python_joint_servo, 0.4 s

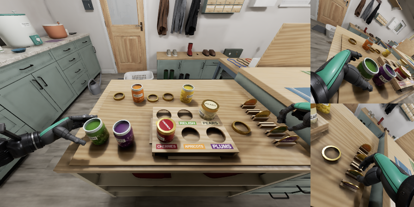R joints 144 112 -122 105 80 -65 -4, 438 -536 93, 0 0 -100, 100 0 0, 22, tips 15 28 125, 24 65 126, 6 65 125, -10 40 66, -22 39 59. L joints 119 109 -133 120 162 -30 -23, 421 265 85, 7 -94 -35, -100 -7 0, 96, tips 15 12 123, 21 -106 124, 4 -107 125, -13 -107 122, -28 -102 103. Torso joints 184. Base. Head 0 30. Camera 178 0 435, 75 0 -66, 0 -100 0
right.servo_j([2.522, 1.960, -2.128, 1.841, 1.396, -1.139, -0.074])
right.gripper.move(0.022)
right.move_thumb(0.015, 0.028, 0.125)
right.move_index(0.024, 0.065, 0.126)
right.move_middle(0.006, 0.065, 0.125)
right.move_ring(-0.010, 0.040, 0.066)
right.move_little(-0.022, 0.039, 0.059)
left.servo_j([2.084, 1.909, -2.316, 2.097, 2.829, -0.518, -0.404])
left.gripper.move(0.096)
left.move_thumb(0.015, 0.012, 0.123)
left.move_index(0.021, -0.106, 0.124)
left.move_middle(0.004, -0.107, 0.125)
left.move_ring(-0.013, -0.107, 0.122)
left.move_little(-0.028, -0.102, 0.103)
torso.move(0.184)
base.move(0.000, 0.000, 0.000)
head.move(0.001, 0.524)

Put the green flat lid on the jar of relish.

right.servo_j([2.496, 1.967, -2.162, 1.838, 1.385, -1.076, -0.078])
right.move_index(0.023, 0.065, 0.125)
right.move_little(-0.021, 0.039, 0.059)
left.servo_j([2.159, 1.878, -2.452, 2.105, 2.880, -0.453, -0.495])
left.move_thumb(0.015, 0.013, 0.123)
left.move_index(0.021, -0.106, 0.125)
